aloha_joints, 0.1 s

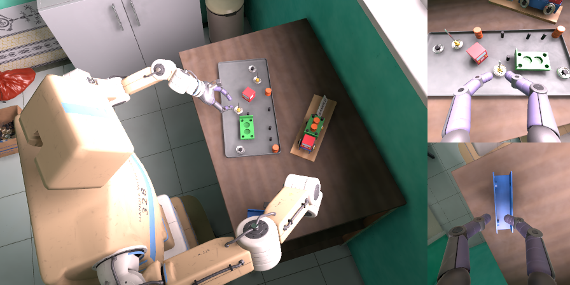R joints 91 5 -124 47 -67 38 77, 451 -177 72, -22 15 -96, 52 85 1, 23, tips 0 -23 146, 0 17 147. L joints 10 29 -3 106 -56 -49 147, 481 292 72, 66 -20 -72, -29 -96 0, 22, tips 0 19 146, 0 -19 146. Torso joints 538. Base. Camera 222 -399 1257, 11 42 -90, 93 -37 -6
[0.180, 0.500, -0.047, 1.859, -0.984, -0.858, 2.571, 0.17, 0.000, 0.019, 0.146, 0.000, -0.019, 0.146, 1.584, 0.086, -2.165, 0.812, -1.161, 0.656, 1.341, 0.19, 0.000, -0.023, 0.146, 0.000, 0.017, 0.147, 0.538, 0.000, 0.000, 0.000]

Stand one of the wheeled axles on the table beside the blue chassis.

[0.180, 0.500, -0.047, 1.858, -0.985, -0.857, 2.571, 0.18, 0.000, 0.019, 0.146, 0.000, -0.019, 0.147, 1.585, 0.071, -2.178, 0.813, -1.165, 0.647, 1.339, 0.10, 0.000, -0.019, 0.145, 0.000, 0.012, 0.145, 0.538, 0.000, 0.000, 0.000]
